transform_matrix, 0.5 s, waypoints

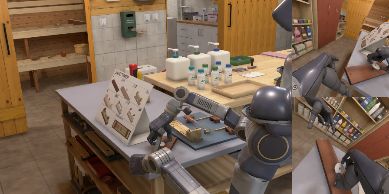R 599 -198 843, 2 1 -100, 62 78 2, 19, tips 17 23 107, 17 69 108, 6 45 65, -10 41 58, -22 41 52. L 559 -12 848, 15 -75 -64, -98 -20 1, 72, tips 15 12 123, 15 -106 124, 6 -43 74, -10 -40 66, -21 -39 60. Base. Camera -52 979 1494, 49 -82 -31, -86 -50 -5
right matrix: -0.781 0.624 0.020 0.599 0.624 0.781 0.009 -0.198 -0.010 0.019 -1.000 0.843; gripper: 0.019; thumb: 0.017 0.023 0.107; index: 0.017 0.069 0.108; middle: 0.006 0.045 0.065; ring: -0.010 0.041 0.058; little: -0.022 0.041 0.052
left matrix: 0.134 -0.979 0.152 0.559 -0.626 -0.203 -0.753 -0.012 0.768 0.006 -0.641 0.848; gripper: 0.072; thumb: 0.015 0.012 0.123; index: 0.015 -0.106 0.124; middle: 0.006 -0.043 0.074; ring: -0.010 -0.040 0.066; little: -0.021 -0.039 0.060
base: 0.000 0.000 0.000

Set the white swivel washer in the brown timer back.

right matrix: -0.781 0.624 0.020 0.598 0.625 0.781 0.007 -0.198 -0.011 0.018 -1.000 0.824; gripper: 0.004; thumb: 0.017 0.024 0.105; index: 0.018 0.065 0.106; ring: -0.010 0.041 0.059; little: -0.021 0.041 0.052
left matrix: 0.134 -0.979 0.152 0.559 -0.627 -0.203 -0.752 -0.012 0.767 0.006 -0.641 0.848; index: 0.015 -0.105 0.124
